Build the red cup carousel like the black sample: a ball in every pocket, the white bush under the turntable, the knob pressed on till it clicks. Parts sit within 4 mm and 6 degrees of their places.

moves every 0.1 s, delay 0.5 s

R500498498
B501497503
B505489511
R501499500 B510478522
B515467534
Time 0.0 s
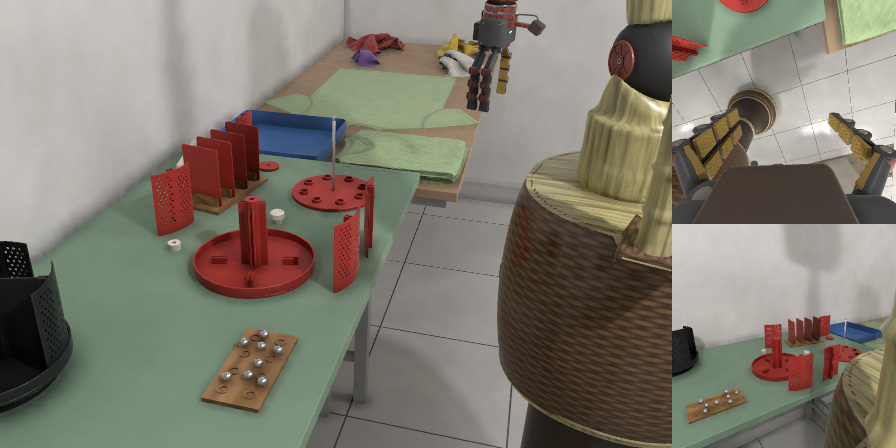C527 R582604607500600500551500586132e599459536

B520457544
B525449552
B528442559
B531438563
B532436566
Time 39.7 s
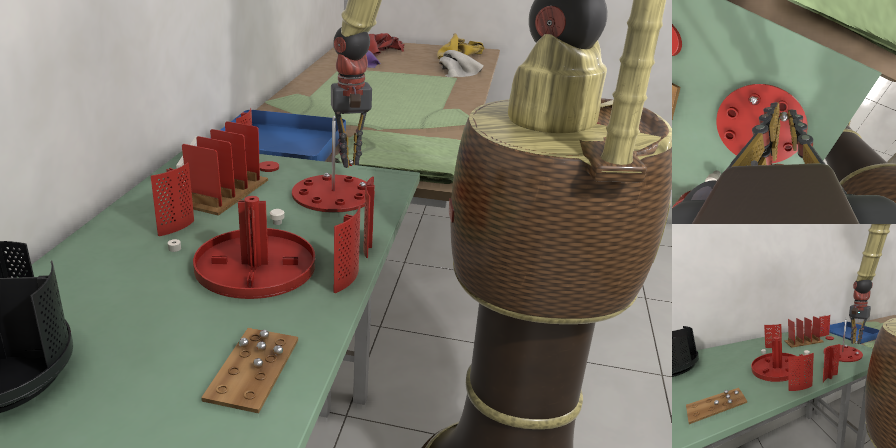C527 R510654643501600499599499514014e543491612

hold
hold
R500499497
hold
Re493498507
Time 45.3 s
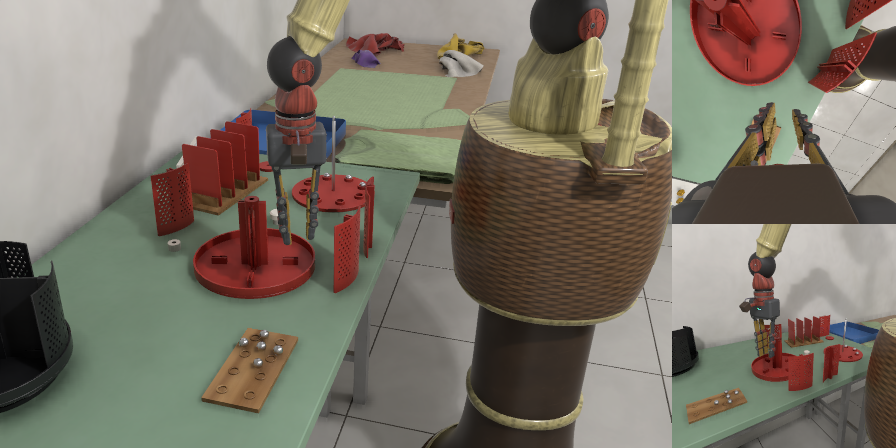C527 R484629502501600501599499515027e538474526

R488534461
R491540470499500501500
R495540481
R498535490
R500525497
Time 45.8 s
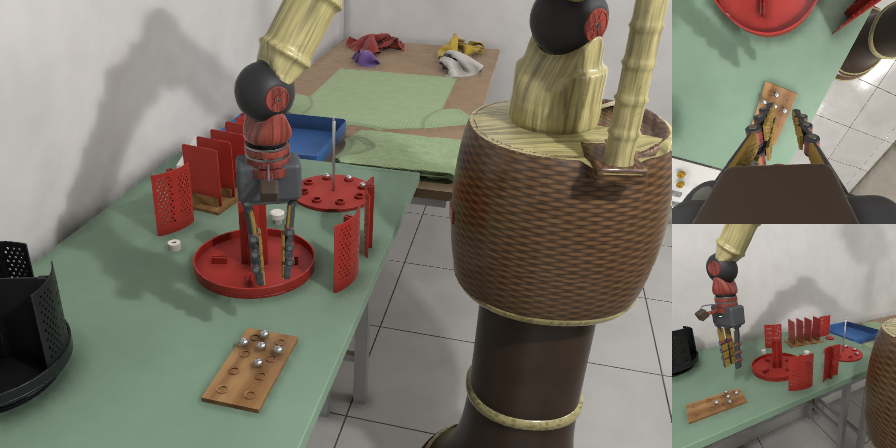C527 R476633474501600501599499515027e532486510

R501515500
R500506501
R501501501
hold
hold
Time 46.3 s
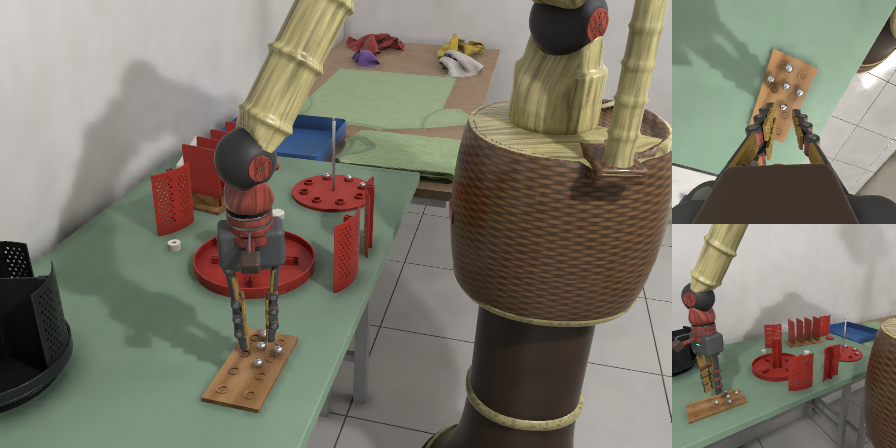C527 R472652463501600501599499515027e525501502

hold
hold
R501498503
hold
hold
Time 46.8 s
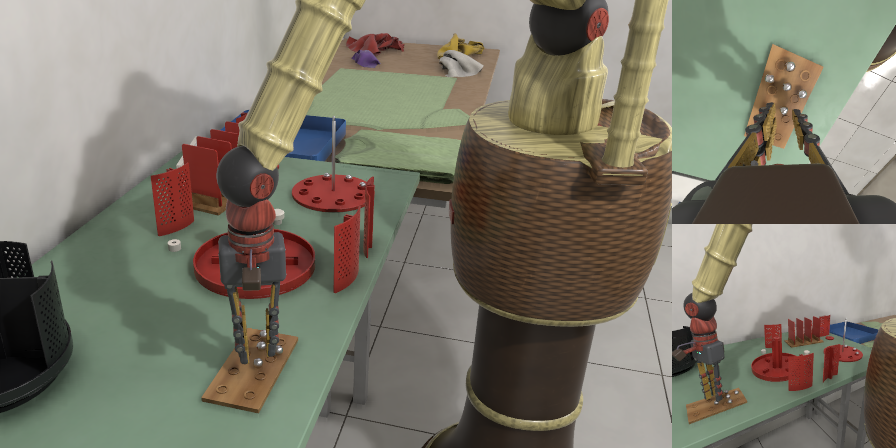C527 R472655462500600500599500515027e525503501

hold
R501504501
R501509501500500500482
R502514502
R501512501
R501507501
hold
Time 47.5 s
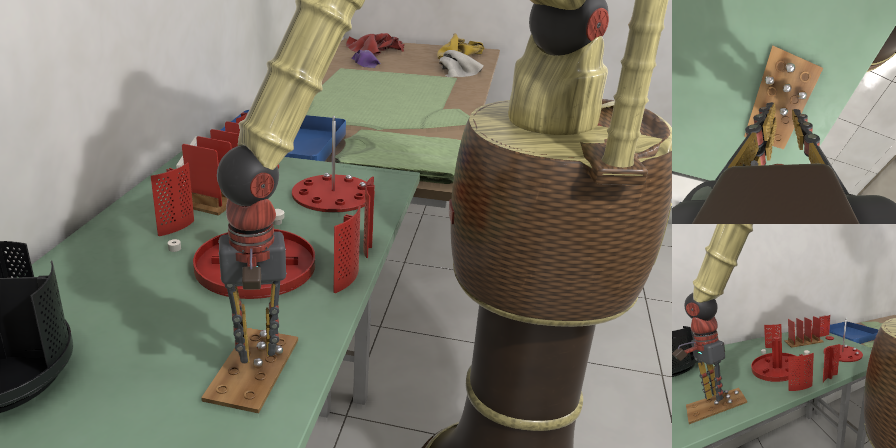C527 R472656463500600500599500515027e524503501

R502498501
hold
hold
hold
R501499501500500500494
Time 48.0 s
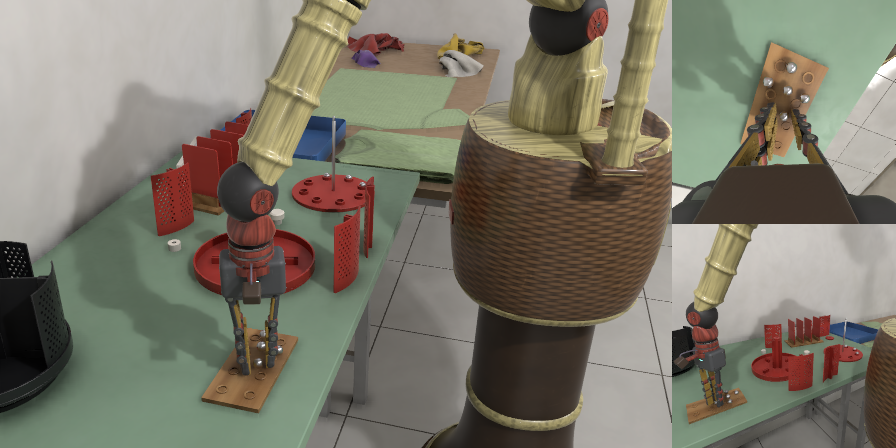C527 R472661463500600500599500515015e523507500

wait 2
R501492501
R501485504
R503478515
R506477530
R508482546500501500500
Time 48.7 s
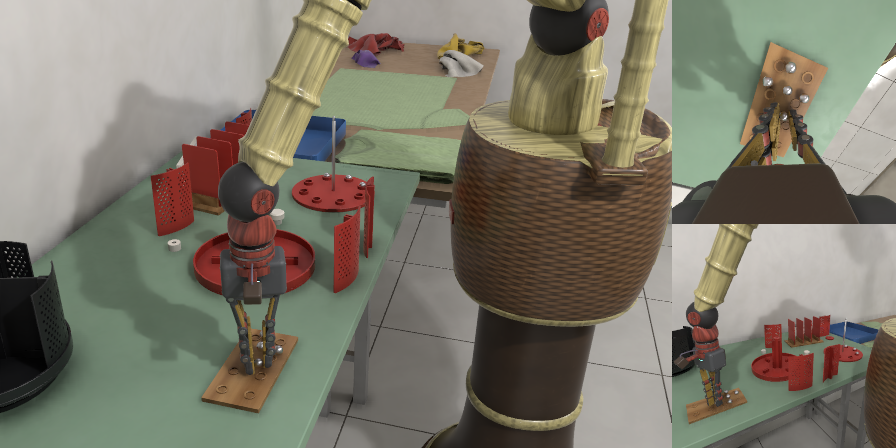C527 R472661463500600500599500515014e523507500

R509487556
R510493560
R509496560501501500500
R509498560
R510499560501501500500
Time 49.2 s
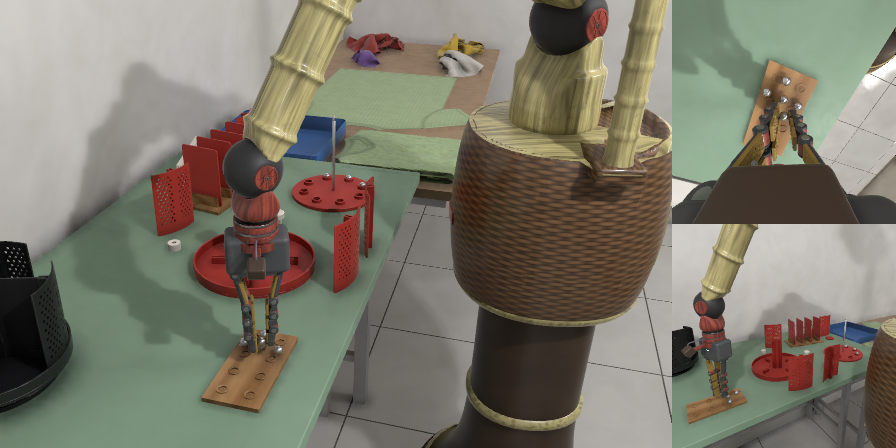C527 R474653476500600499599500514014e525498507

R510499560501501500500
R510499561
R508499561501501500500
R508500561
R506500560501502500500
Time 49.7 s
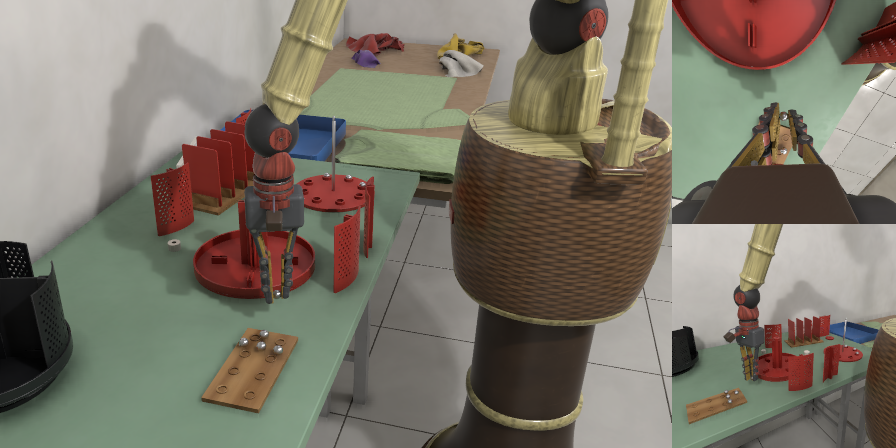C527 R478652503500600499599500513014e525490524

R506499560
R505499561
R505499561501501500500
R503500561
R502499561501501500500
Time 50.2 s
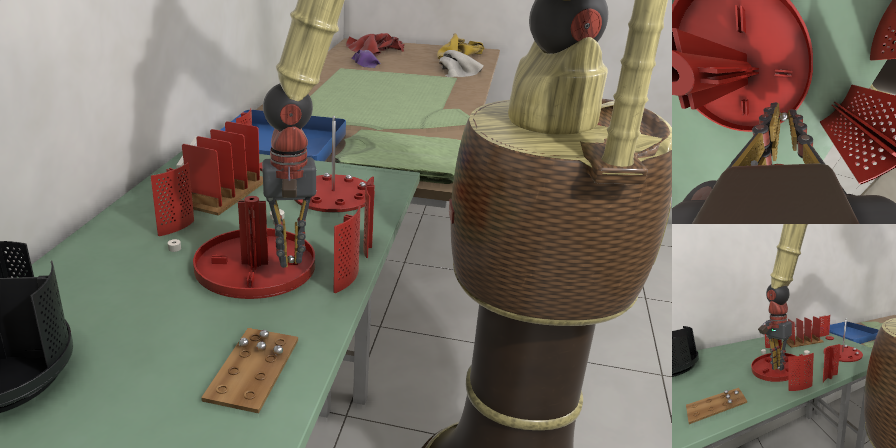C527 R482652536500600499599500510014e524487542

R502499561501501500500
R501499561
R500500561501501500500
R499500562
R499500562501501500500
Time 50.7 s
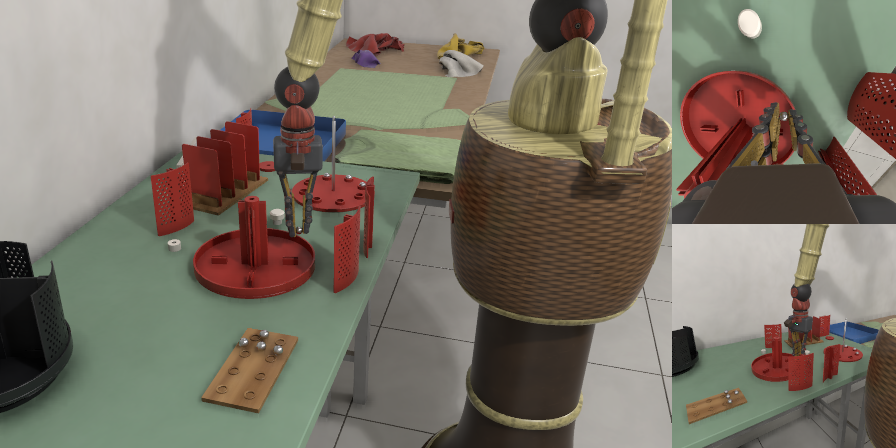C527 R483653566500600499600500509014e524487561

R499500561501501500500
R500501559501502500500
R500501557
R499502549
R500504539
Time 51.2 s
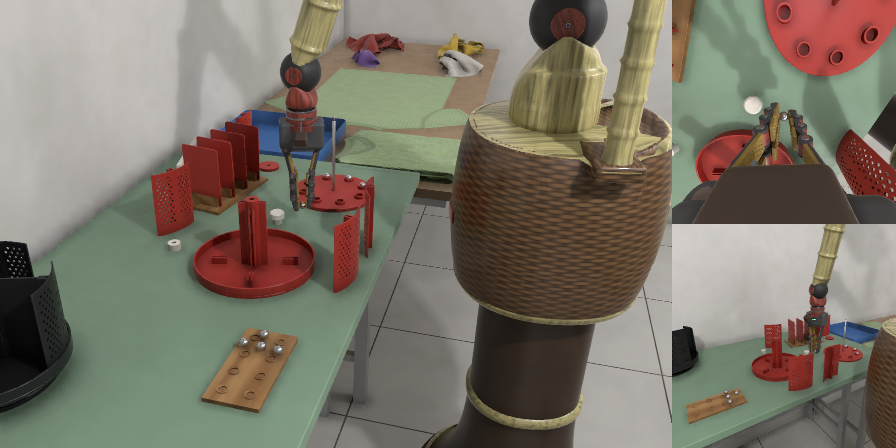C527 R483653593500600499600500508014e525489581

R500505526
R499503515
R500501506501501500500
hold
hold
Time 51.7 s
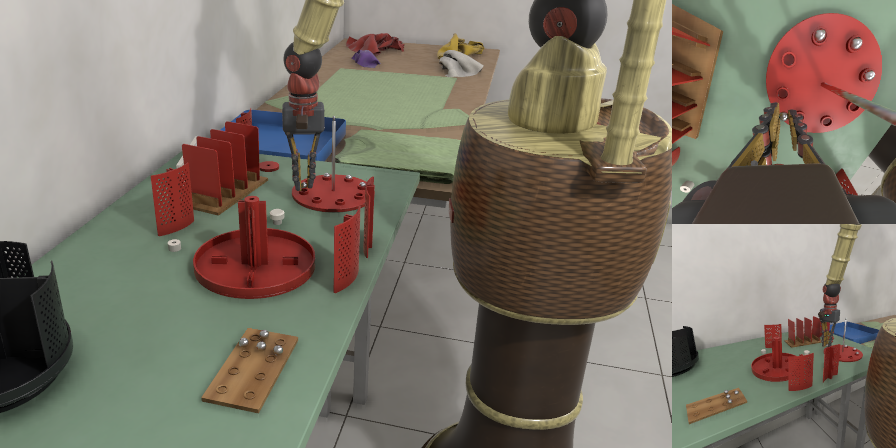C527 R483655621500600499600500506014e527494596

hold
hold
hold
R500499498
R500499497
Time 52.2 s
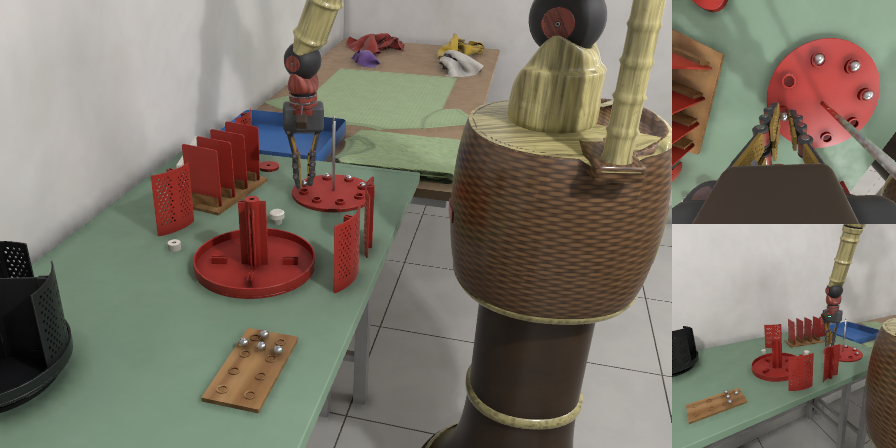C527 R482656623500600500600500505014e527496599

hold
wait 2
R501501499
R501504499
R501506499
R501505499500500500514
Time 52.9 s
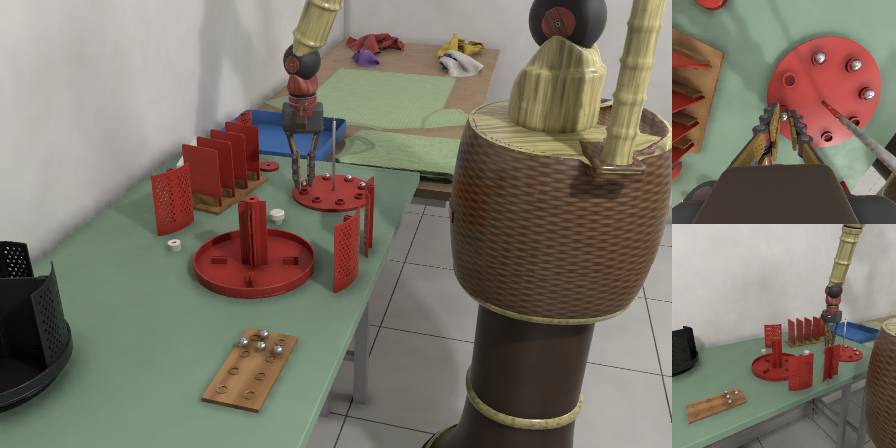C527 R482657623500600500600500505014e527496599

R501503499
hold
hold
hold
hold
hold
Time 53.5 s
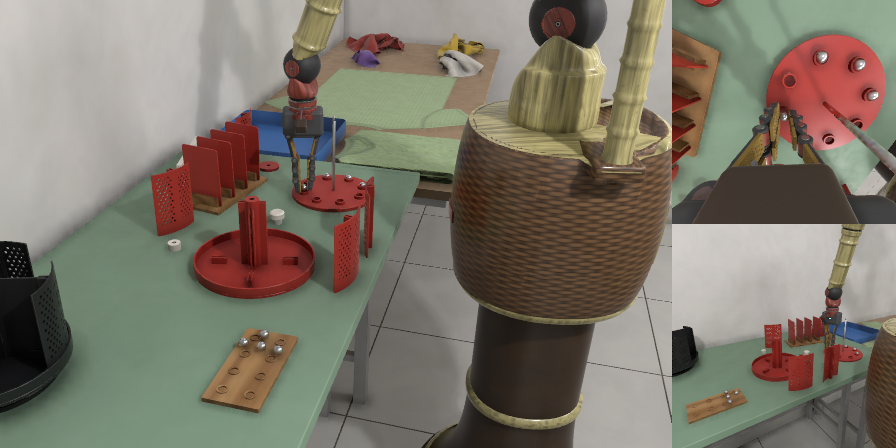C527 R482660623501600499600499505014e526498599

hold
hold
hold
R501492499
R501486496500499500500
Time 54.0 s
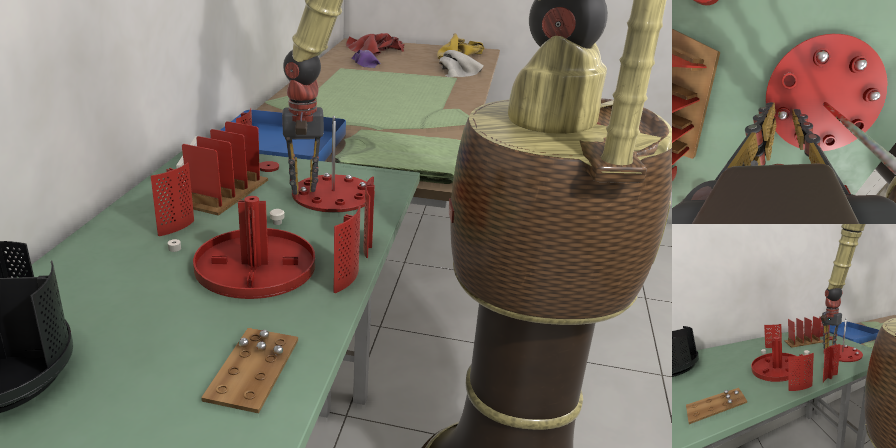C527 R482660623501600499600499505028e526498599

R502483481501497500500
R506487463500495500500
R507490448500494500500
R507493442500494500500
R508496439500493500500
R508497439499493500500
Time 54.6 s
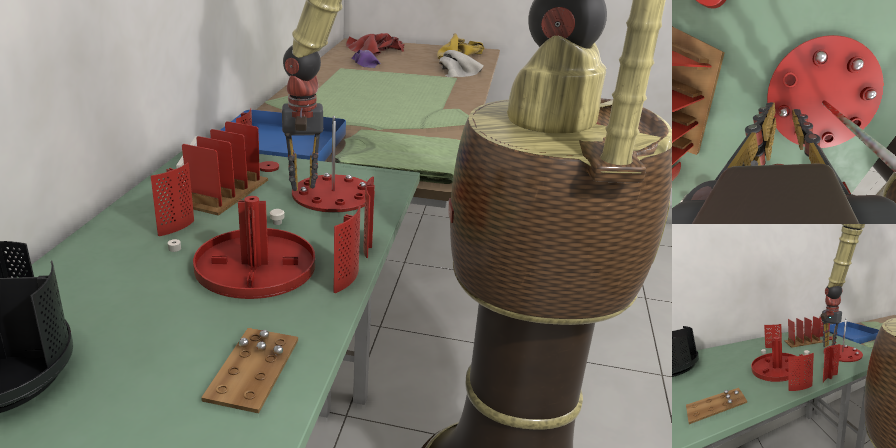C527 R482656621500600500600500506028e527495597

R508498439499493500500
R507498439499493500500
R506498439499493500500
R505498439499493500500
R503499439499493500500
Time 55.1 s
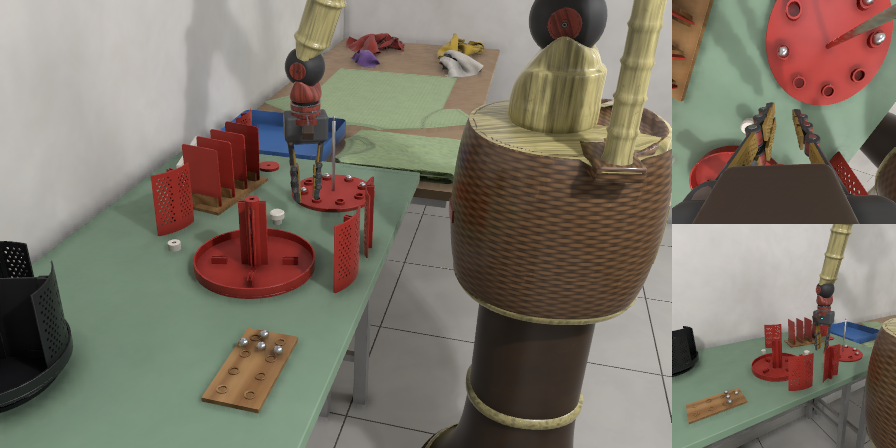C527 R486653590500600500598500519028e526488580

R500499440499492500500
R498498440499492500500
R496498440499493500500
R495498440499493500500
R493498440498493500500
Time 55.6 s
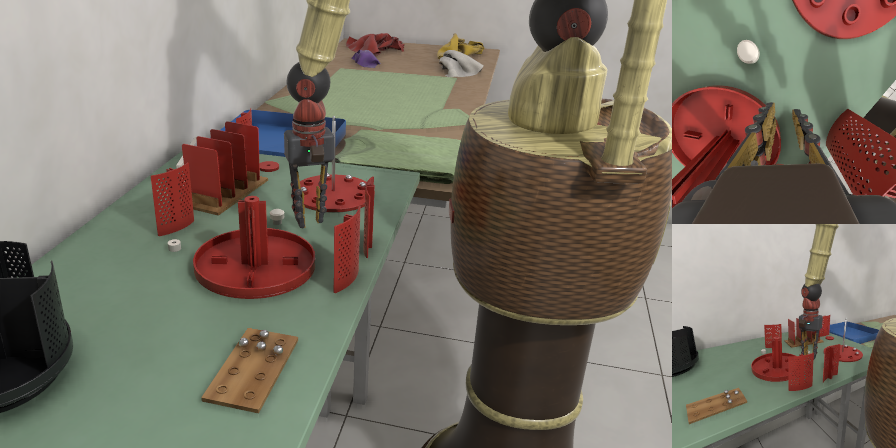C527 R488653559500600501595499531028e525486560

R491498441498493500500
R489498441499493500500
R487498441499493500500
R486498441499493500500
R486498442498493500500
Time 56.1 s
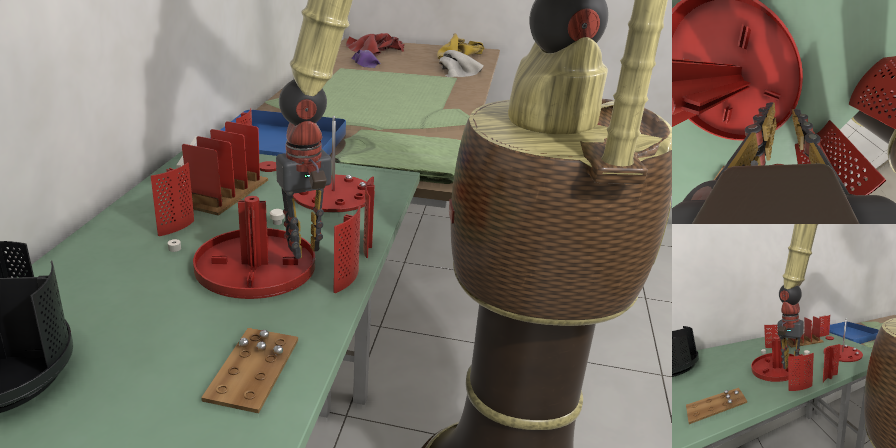C527 R486653532500600501591499541028e525487540

R485498442498493500500
R485499443499493500500
R486500446499493500500
R488502453499494500500
R491503463499495500500
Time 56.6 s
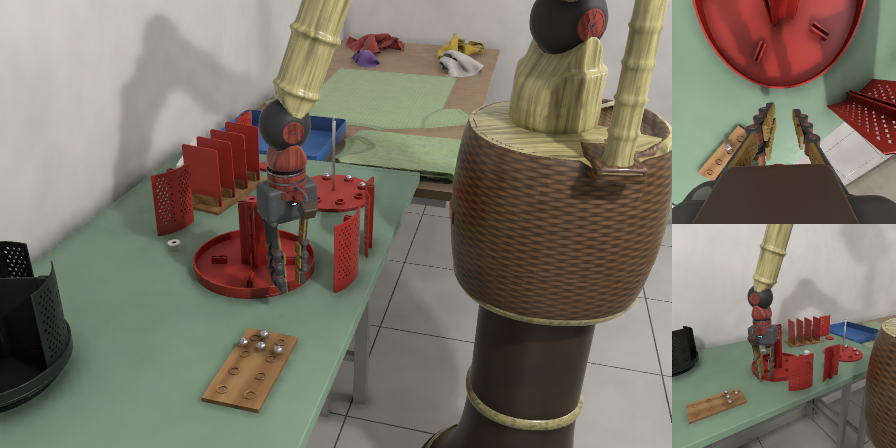C527 R480653503500600501585499552028e525491522

R494503476499497501500
R496503486499498501500
R499501495
hold
hold
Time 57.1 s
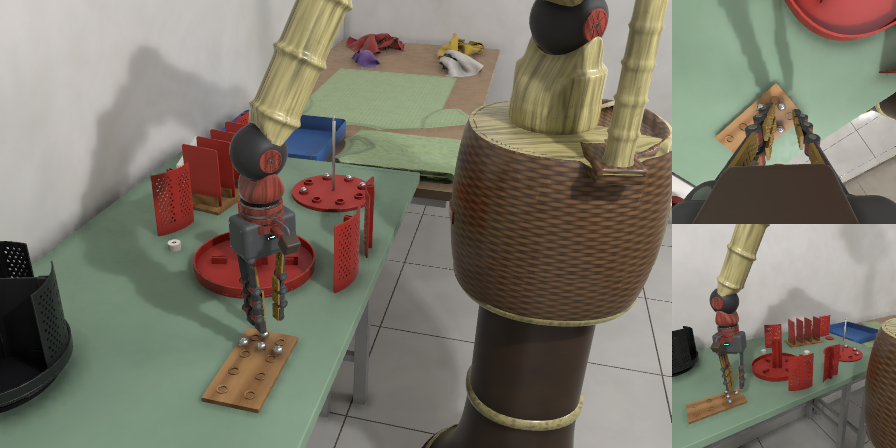C527 R474654477501600502579498561028e524498509

hold
hold
hold
hold
R501498502
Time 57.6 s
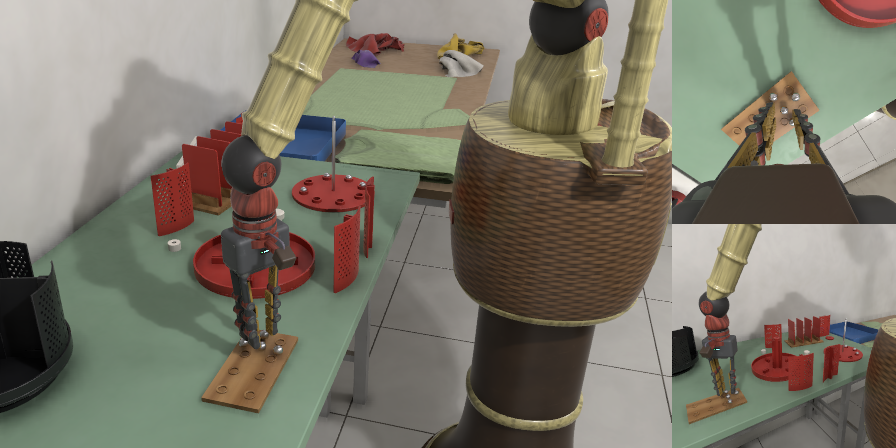C527 R472655473500600501578499563028e524500507

hold
R501498502
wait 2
R501504501
R501510501499500500481
R501514501
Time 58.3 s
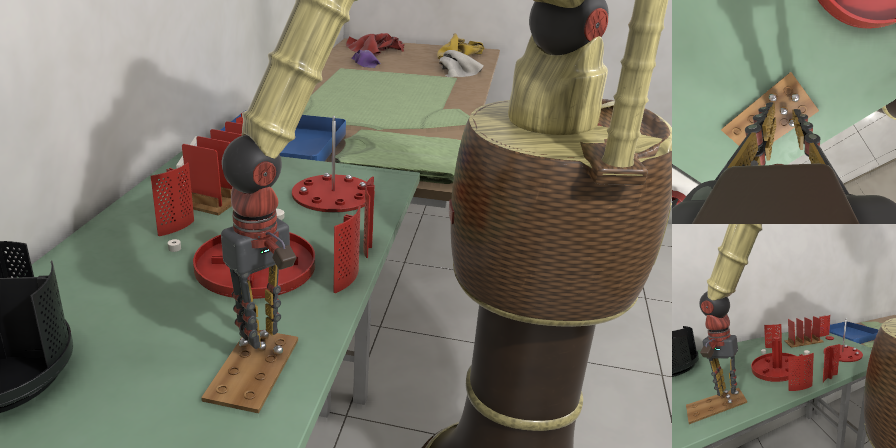C527 R472655474500600501578499563028e524500507

R501512501
R503509502
hold
hold
hold
hold
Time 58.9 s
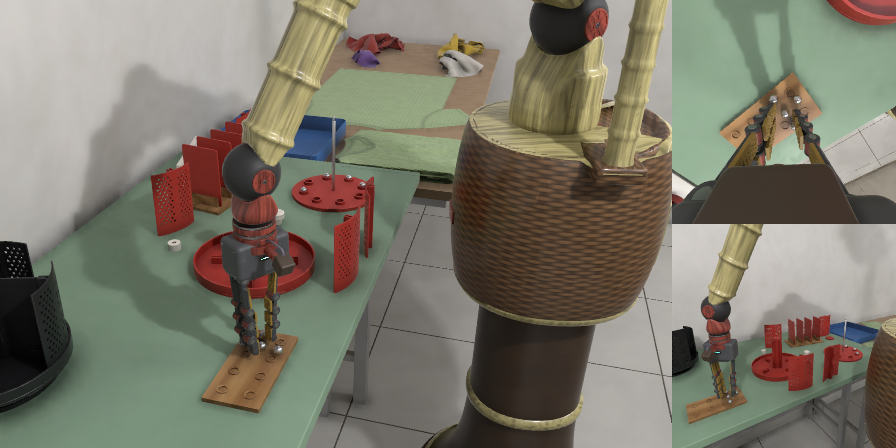C527 R471659473499600500578501563026e523503506

hold
hold
R502501503
R502497503
R502492502
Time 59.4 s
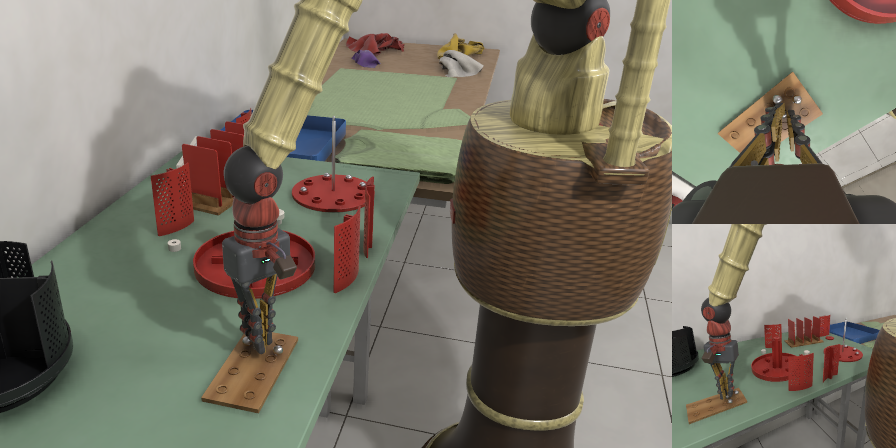C527 R472659473500600500578500563008e522504506

R502487502500499500519
R502483501500494500500
R500483502500488500500
R497487502500483500500
R492491503500481500500
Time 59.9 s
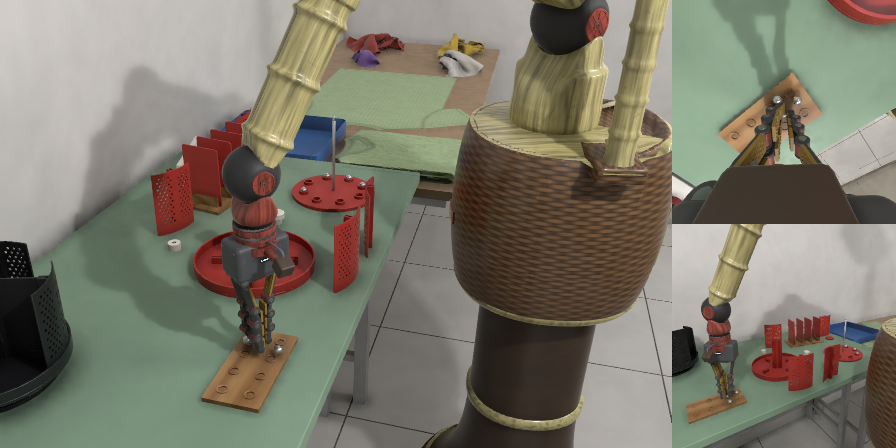C527 R472658474501600500578500563007e523503507

R490496504500480500500
R489500505500480500500
R490503505500480500500
R491504505500482500500
R494503504500486501500
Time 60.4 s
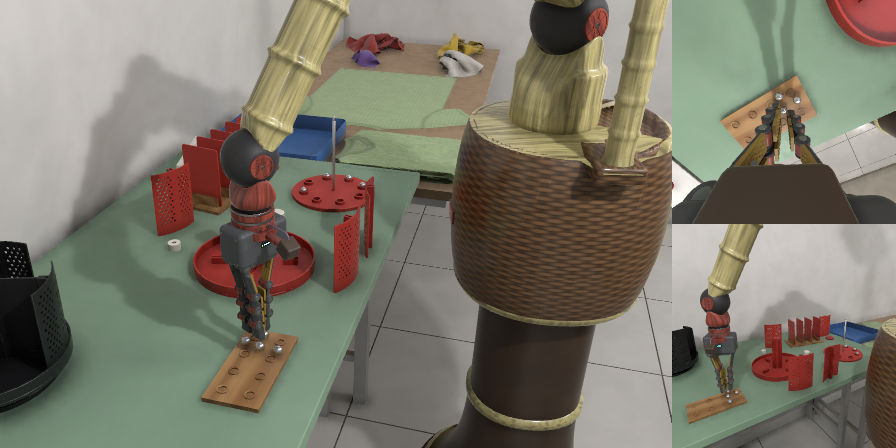C527 R471653474500600500563500577014e524499508

R496501502500490501500
R500500501
R501499501500498500500
hold
hold
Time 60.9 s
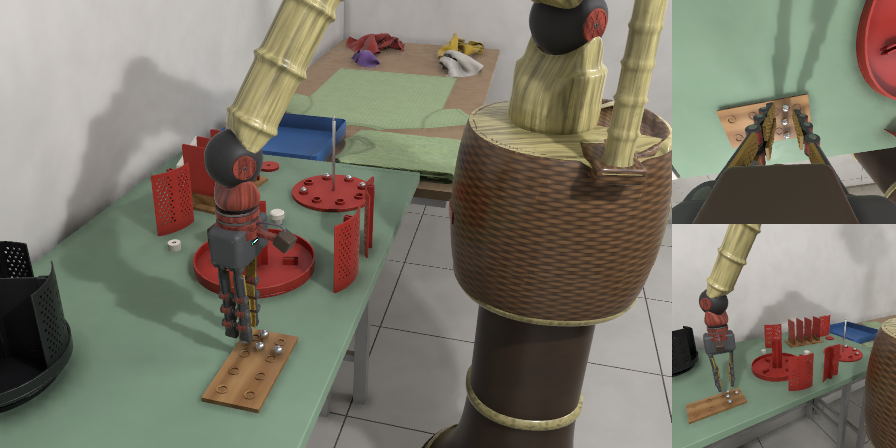C527 R465655476501600500536500593027e521502509

hold
R501500502500503500500
R502501502500505500500
R502504503500508500500
R502506504500509500500
R502508504500507500500
R501508502500503501482
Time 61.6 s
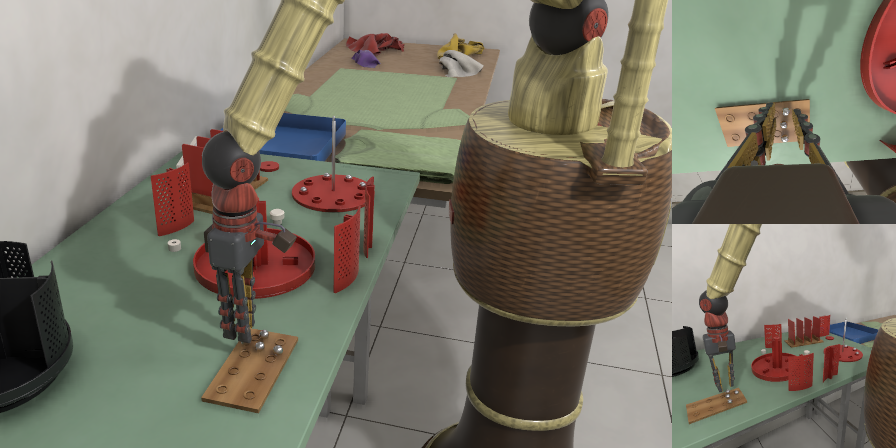C527 R465655476500600500532499595027e520503509

R501507500
R502505500
R502502501
hold
hold
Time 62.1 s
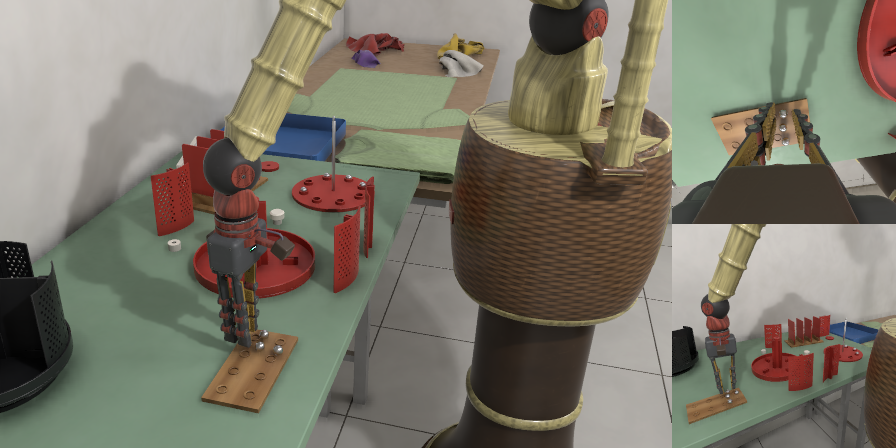C527 R465659477501600501543499590027e519505509

hold
hold
hold
R501498501499500500494
Re492503496
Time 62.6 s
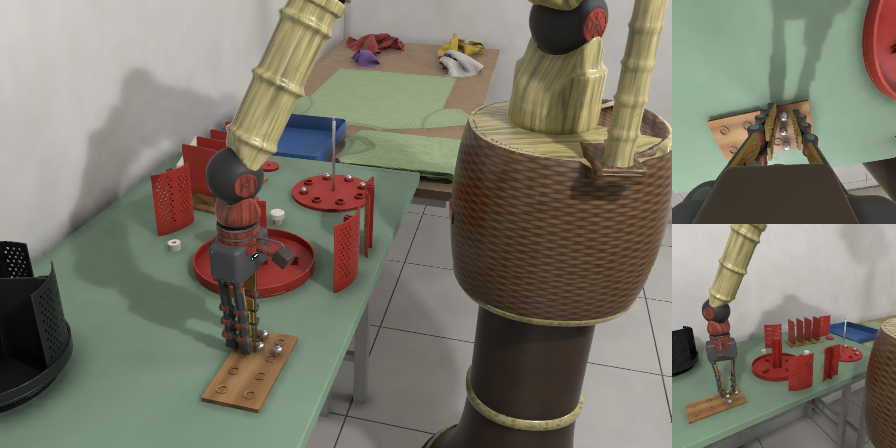C527 R465661477500600501543499590015e519507509

R501498501
hold
hold
R501492501
R502485503
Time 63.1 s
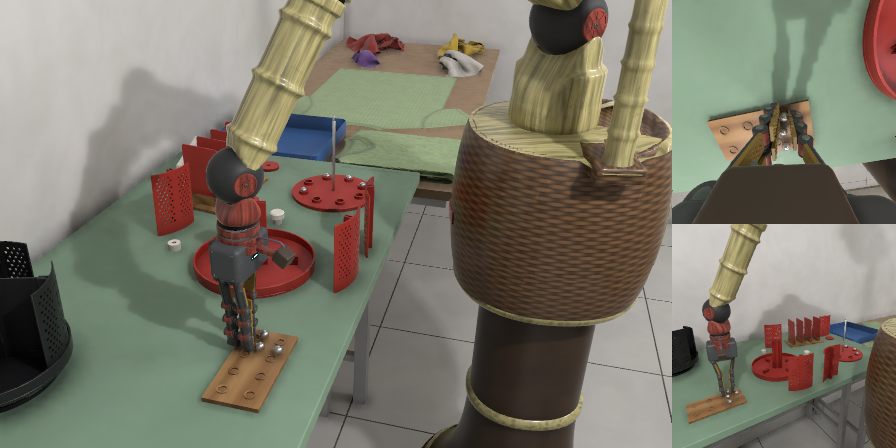C527 R465661477500600500543500590014e519506509

R505478514500501500500
R511477529500503500500
R517482544500505500500
R520488553501505499500
R521494557501505499500
R521496557501505499500
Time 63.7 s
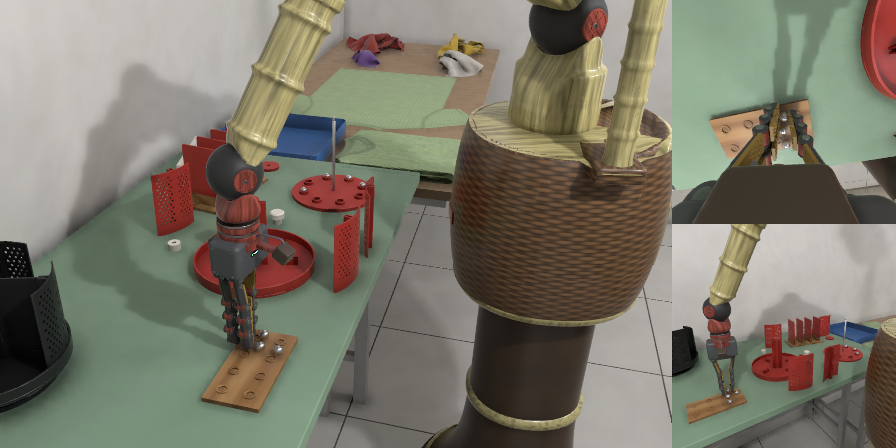C527 R465658478500600500543500590014e520502510

R522498558501506500500
R522499558501506500500
R522500558501505500500
R522500557501505500500
R522499557501505500500
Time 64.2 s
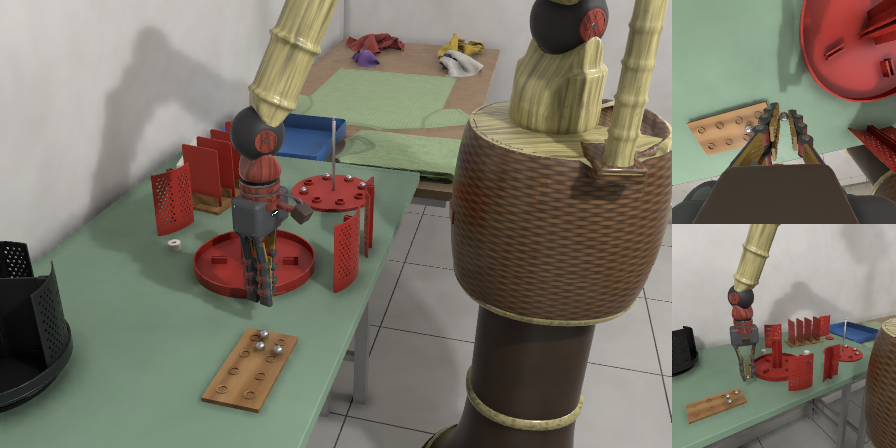C527 R474652501500600500550500587014e523491524

R521499557501505500500
R521500558501506499500
R521500558501506500500
R522500558501505500500
R522499558501505500500
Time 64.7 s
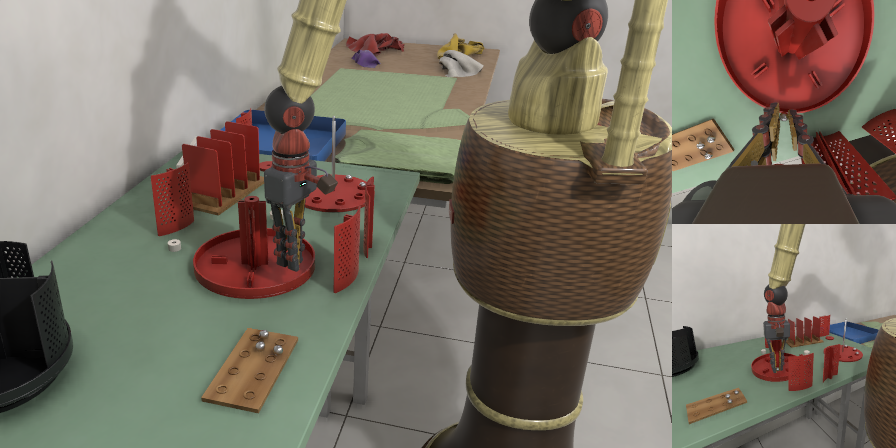C527 R484652529500600500558500582014e525486541

R521500558501505499500
R521500558501506500500
R521500558501506500500
R521499558501506500500
R521500558501505499500
